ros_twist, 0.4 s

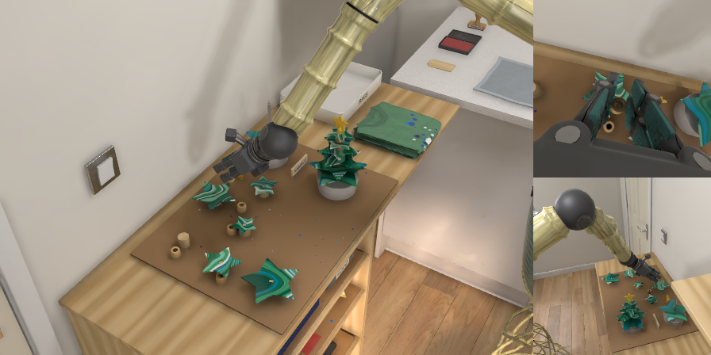R 888 88 132, 71 -5 -70, -7 -100 0, 22. Camera 98 1034 1151, 44 -62 -65, -83 -56 -3

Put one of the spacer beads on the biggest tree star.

twist: {linear: {x: 0.021, y: -0.200, z: 0.118}, angular: {x: -0.01, y: -0.01, z: -0.62}}
gripper: {position: 0.018}
